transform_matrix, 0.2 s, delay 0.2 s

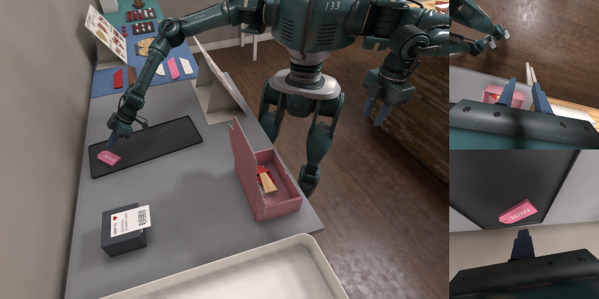R 590 -597 77, 60 -37 -71, 50 86 -2, 0. L 338 255 287, 0 -2 -100, 70 71 -1, 34. Base. Camera 1021 150 756, -62 -34 -71, -43 90 -5
right matrix: -0.624 0.503 0.598 0.590 0.345 0.864 -0.367 -0.597 -0.701 -0.022 -0.713 0.077; gripper: 0.000
left matrix: -0.712 0.702 0.005 0.338 0.702 0.712 -0.016 0.255 -0.014 -0.008 -1.000 0.287; gripper: 0.034
base: 0.000 0.000 0.000

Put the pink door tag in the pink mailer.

right matrix: -0.568 0.577 0.586 0.603 0.404 0.816 -0.413 -0.615 -0.717 0.002 -0.697 0.074
left matrix: -0.712 0.702 0.004 0.338 0.702 0.712 -0.016 0.255 -0.014 -0.008 -1.000 0.287
